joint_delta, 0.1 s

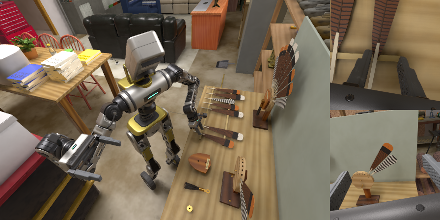R joints 25 54 47 121 -80 83 -10, 367 -360 588, 83 56 -7, 56 -82 11, 110. L joints -11 49 -40 137 0 -87 -105, 275 232 68, 41 16 -90, 31 -95 -2, 40. Torso joints 470. Base. Camera 686 -357 1015, -57 42 -71, 67 73 -10

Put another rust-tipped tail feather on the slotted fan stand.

L470529522510544519521500 B500500500
